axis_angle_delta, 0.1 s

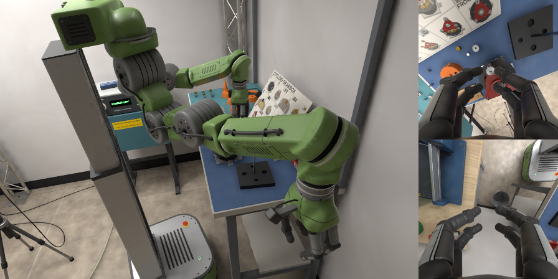R 262 -716 280, 0 0 -100, 0 100 0, 25, tips 18 -20 146, 18 21 146, -18 21 146, -18 -20 147. L 468 -65 185, 0 0 -100, -67 -74 0, 19, tips 18 18 147, 18 -17 146, -18 -17 147, -18 18 147. Base. Camera 9 -951 759, 27 79 -56, 92 -38 -11

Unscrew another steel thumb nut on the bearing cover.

right position: 0.0 0.0 0.0; thumb: 0.0 0.0 0.0; index: 0.0 0.0 0.0; middle: 0.0 0.0 0.0; ring: 0.0 0.0 0.0
left position: -0.9 0.1 -0.8; rotation: 0.00 0.00 -1.00 17.5; gripper: 1.9; thumb: 0.0 -0.1 0.0; index: 0.0 0.0 0.0; middle: 0.0 0.0 0.0; ring: 0.0 0.0 0.0
